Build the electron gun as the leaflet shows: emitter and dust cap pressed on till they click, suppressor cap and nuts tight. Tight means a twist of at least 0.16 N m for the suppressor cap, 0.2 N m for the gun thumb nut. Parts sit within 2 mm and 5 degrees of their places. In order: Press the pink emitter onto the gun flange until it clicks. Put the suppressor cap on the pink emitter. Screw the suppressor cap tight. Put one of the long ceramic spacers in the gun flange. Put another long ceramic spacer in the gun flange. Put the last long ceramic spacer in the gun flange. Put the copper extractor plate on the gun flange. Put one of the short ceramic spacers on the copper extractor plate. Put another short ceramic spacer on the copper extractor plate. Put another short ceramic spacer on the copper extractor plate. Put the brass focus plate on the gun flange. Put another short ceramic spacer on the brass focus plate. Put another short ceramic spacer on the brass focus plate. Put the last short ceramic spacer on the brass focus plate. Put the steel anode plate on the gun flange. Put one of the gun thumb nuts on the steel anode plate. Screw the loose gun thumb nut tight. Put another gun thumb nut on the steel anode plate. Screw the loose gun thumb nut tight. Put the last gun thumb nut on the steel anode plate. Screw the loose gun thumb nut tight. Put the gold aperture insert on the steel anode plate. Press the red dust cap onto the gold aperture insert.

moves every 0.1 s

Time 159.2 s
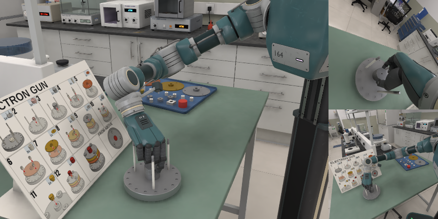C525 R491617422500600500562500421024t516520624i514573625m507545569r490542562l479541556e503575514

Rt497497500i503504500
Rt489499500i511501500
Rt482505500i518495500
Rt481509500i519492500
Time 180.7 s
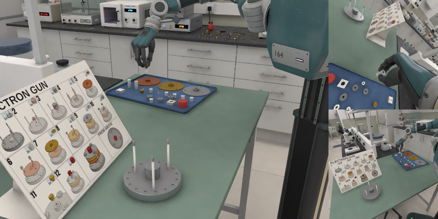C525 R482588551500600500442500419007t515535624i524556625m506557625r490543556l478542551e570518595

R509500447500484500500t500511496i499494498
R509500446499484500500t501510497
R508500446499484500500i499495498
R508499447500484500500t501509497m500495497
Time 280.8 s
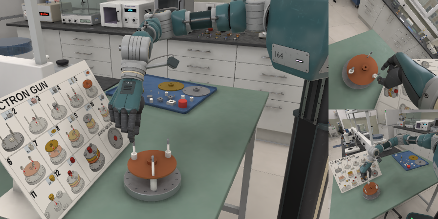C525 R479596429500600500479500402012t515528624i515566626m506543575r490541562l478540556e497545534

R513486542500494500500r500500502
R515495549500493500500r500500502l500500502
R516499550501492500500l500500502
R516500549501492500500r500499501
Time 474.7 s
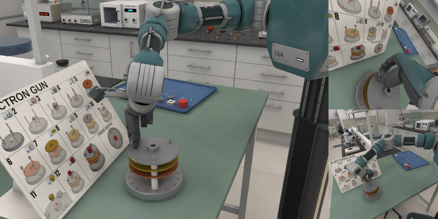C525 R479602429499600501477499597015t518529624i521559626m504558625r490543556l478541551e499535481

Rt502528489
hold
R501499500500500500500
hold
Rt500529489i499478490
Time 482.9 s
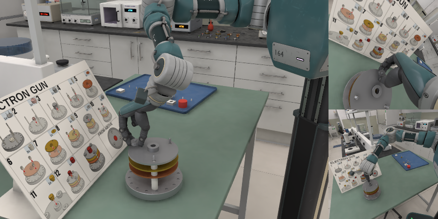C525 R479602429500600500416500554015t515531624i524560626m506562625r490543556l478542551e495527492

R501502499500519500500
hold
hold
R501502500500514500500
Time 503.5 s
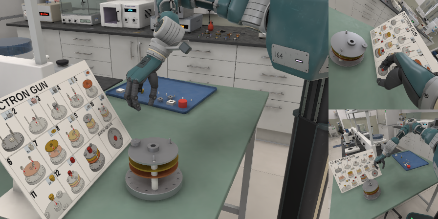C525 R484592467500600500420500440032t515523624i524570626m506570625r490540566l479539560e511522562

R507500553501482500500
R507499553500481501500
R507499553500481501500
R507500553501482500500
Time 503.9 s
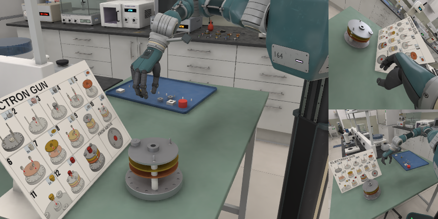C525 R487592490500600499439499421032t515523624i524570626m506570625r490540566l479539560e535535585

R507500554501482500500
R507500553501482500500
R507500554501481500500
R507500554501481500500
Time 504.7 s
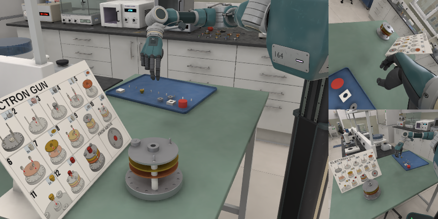C525 R493593536499600499490499400032t515523624i524570626m506570625r490540566l479539560e566549594

R504504534501481499500
R504507531502483499500
R504510531502486500500
R505519533502491500500
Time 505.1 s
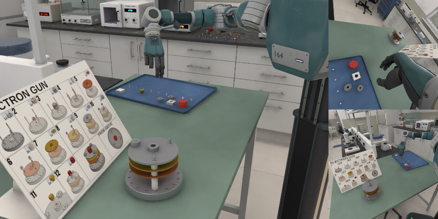C525 R494596550499600499515499401032t515523624i524570626m506570625r490540566l479539560e566550594

R505531534
R504540526501499499500e503503500
R503545513e498504499
R501539503e493504498
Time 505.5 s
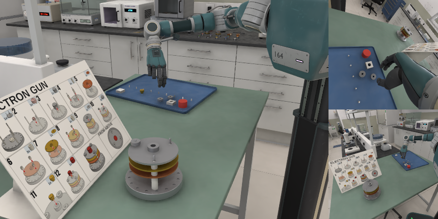C525 R496612562501600500519499402032t515523624i524570626m506570625r490540566l479539560e567551594

R500529500e494500499
R501517499
hold
R501500499500500501500
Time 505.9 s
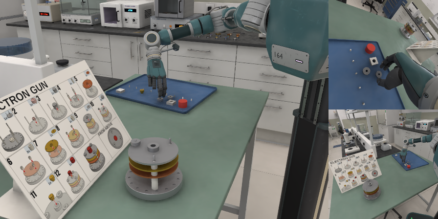C525 R496621562501600500519500402032t515523624i524570626m506570625r490540566l479539560e565551594

hold
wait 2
R500499499
R500498498
R500498498
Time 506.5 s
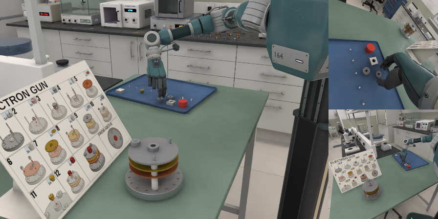C525 R496621562500600500519500402032t515523624i524570626m506570625r490540566l479539560e565551594

hold
hold
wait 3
R501506499
R501512499
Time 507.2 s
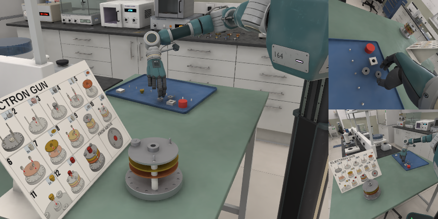C525 R496622561500600500519500402032t515523624i524570626m506570625r490540566l479539560e565551594

R501514499
R501512499
R501506499
R501501499
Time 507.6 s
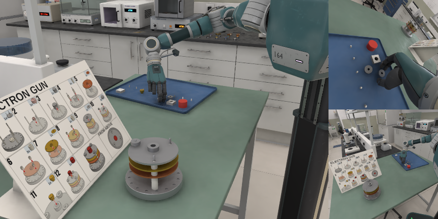C525 R496627561500600500519500402032t515523624i524570626m506570625r490540566l479539560e563551594

hold
hold
Rt500505500i500494500m500495500
hold
Rt500505500i500494500m500495500
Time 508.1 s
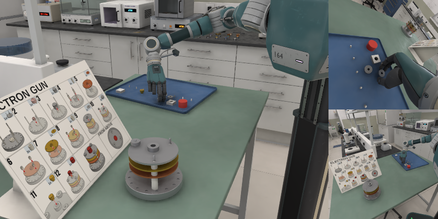C525 R496627561500600500519500402024t515527624i524565626m506566625r490540566l479539560e563551594

Rt500505500i500494500m500495500
Rt500504500i500494500m500495500
Rt500502500i500498500m500495500
Rt500504499i499497499m500498499
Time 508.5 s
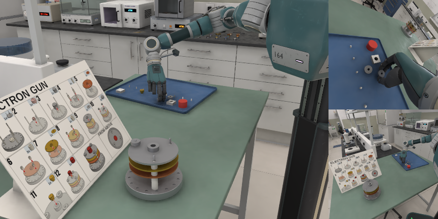C525 R496627561500600500519500402019t515528625i524562626m506563626r490540566l479539560e563551594

Rt501511497i499495498m500496498r500500498l500500498
Rt502518494i499492497m499494496r500500497l501500497
Rt502518494i499491497m499492496
Rt502518494i499491497m499491496r500500497l501501497
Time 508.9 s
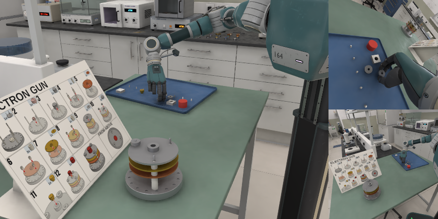C525 R496627561500600500519500402016t515531624i524561625m506563625r490540563l479539557e563551594

Rt502517495i498490497m500491497r500500497
Rl500500498
Rr500500497l500500498
hold
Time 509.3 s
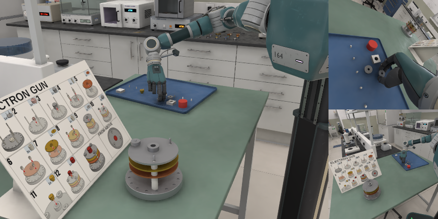C525 R496627561500600500519500402016t515530624i524560626m506562625r490540560l479540554e563551594

R501494499r500501497l500501498
R501486499
R501474499
R501461499r499501499l500501498
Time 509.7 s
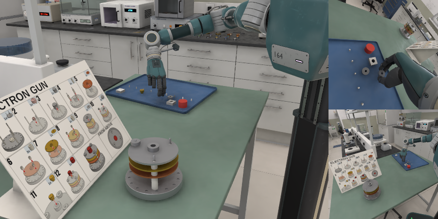C525 R495618561500600500519500402016t515530624i524560626m506562625r491541557l479541553e565550594

R501452496
R501449490
R502453479r500501499
R502462465500501499500
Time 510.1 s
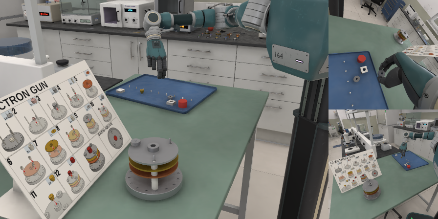C525 R496598555500600500518500402016t515530624i524560626m506562625r490542556l478541551e567549595

R502474454500503500500e493499499
R503485448500505500500e490500498
R504493445499506500500e488498498
R504498444499505500500
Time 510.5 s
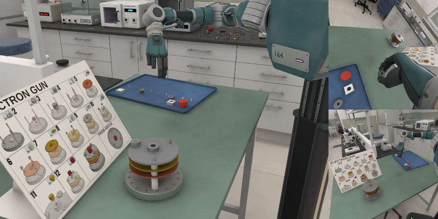C525 R497592532500600500511501401016t515530624i524560626m506562625r490542556l478541551e563548594

R503499445499504500500
R503500445499504500500
R503500444499505500500
R504500444499504500500
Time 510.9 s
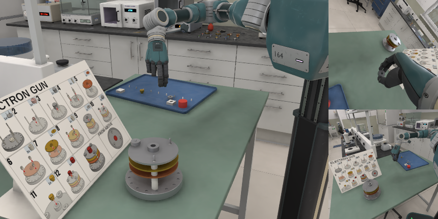C525 R498592508500600500505500400016t515530624i524560626m506562625r490542556l478541551e551542592

R504500444499504500500
R504501444499504500500
R504500444499504501500
R504500444500505501500e457480470
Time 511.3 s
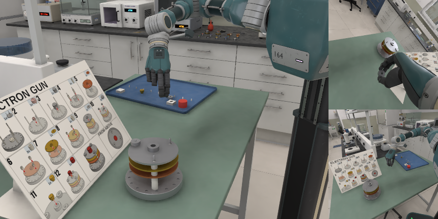C525 R499592484500600500499500400016t515530624i524560626m506562625r490542556l478541551e533534583

R504500444500505500500
R504499444499504500500
R504500444499504501500
R504500445499504501500e464484451
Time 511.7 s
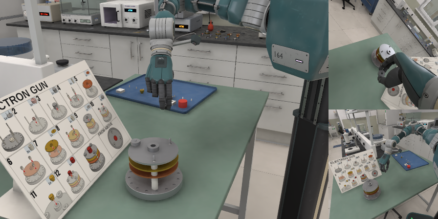C525 R500592460500600501492501400016t515530624i524560626m506562625r490542556l478541551e513525566

R504500445499504500500e468484448
R504500444499504500500e472487446
R504501447499504501500
R503503453500504501500
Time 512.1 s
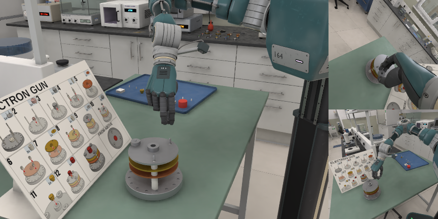C525 R501592437500600500487500401016t515530624i524560626m506562625r490542556l478541551e500519542

R502507466500503501500
R501510482
R501509494499501500500
hold
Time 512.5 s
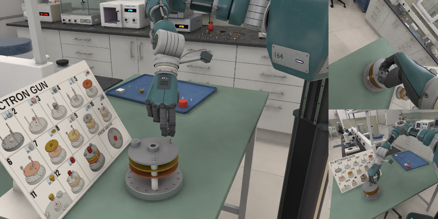C525 R501596430501600500484500401016t515530624i524560626m506562625r490542556l478541551e497521532

R501501499
hold
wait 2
R502500500
hold
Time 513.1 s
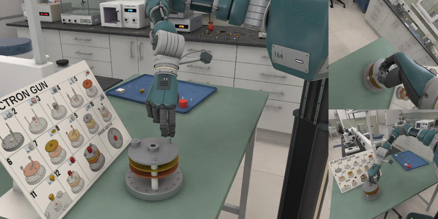C525 R501596430500600500484500401016t515530624i524560626m506562625r490542556l478541551e497521532

R502500500
R502500500
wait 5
R502500500
R503502499
R504504499
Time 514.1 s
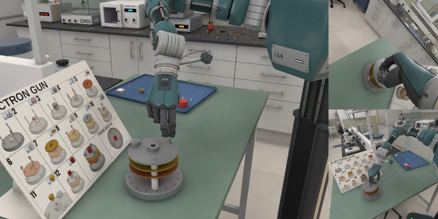C525 R502597430500600500484500401016t515530624i524560626m506562625r490542556l478541551e497521532

R503504499
R502504500
R501505500
R502505500
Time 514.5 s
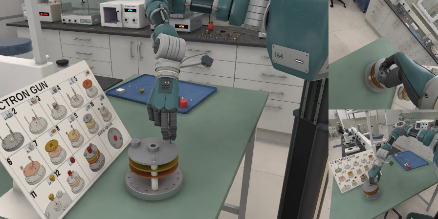C525 R502599430500600500484500401016t515530624i524560626m506562625r490542556l478541551e496523531

R502505499e499500499
R502505499
R502505500
R502504500
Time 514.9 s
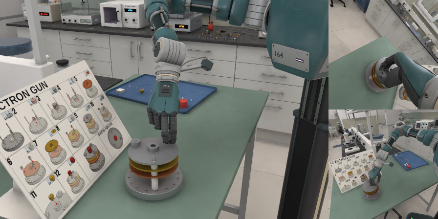C525 R502601430500600500484500401016t515531624i524560626m506563625r490542556l478541551e496523531

hold
R502499500
hold
hold
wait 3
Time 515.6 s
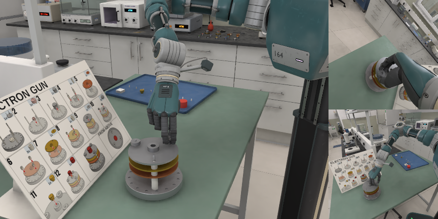C525 R502601430500600500484500401016t515531624i524560626m506563625r490542556l478541551e496524531

R502500500501516500500e499524503
R502500500501533500500e497538502
R501500501500542500500
R501501500500546500500
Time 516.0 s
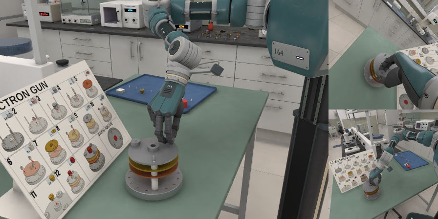C525 R502601430501600500440500420016t514531624i524561626m506563626r490542556l478541551e495534530

R502500500501548500500e494511466
R502500500501549500500
R502500500501549500500t502515495m499489495e498505451
R502500501501549500500e500504453
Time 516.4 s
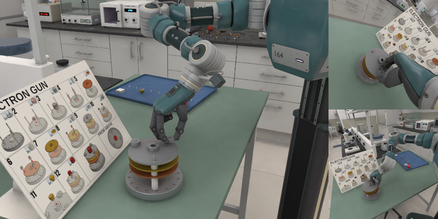C525 R502601430500600499402500481016t515531624i524561626m506563625r490542556l478541551e493538513

R502500501502549500500e503500452
R503500501502548499500e505485453
R503500501502535500500e505480465
R503500501501516500500
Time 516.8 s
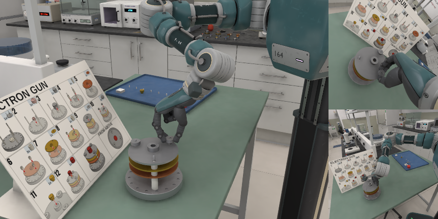C525 R502601430500600500407500538016t515531624i524561626m506563625r490542556l478541551e495534495

R503500501501505500500
hold
R501499500500500500500t501516495m500491497
hold
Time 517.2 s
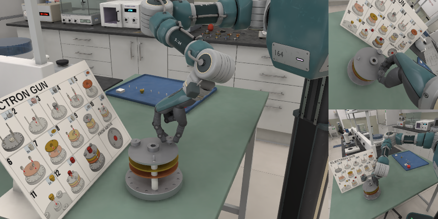C525 R502601430499600499408500539016t515531624i524561626m506562625r490542556l478541551e495534494

R502499500
hold
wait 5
R503500500500499500500t500511497i499494498m500494498
R504500501501498499500t500503500i500499500m500499500
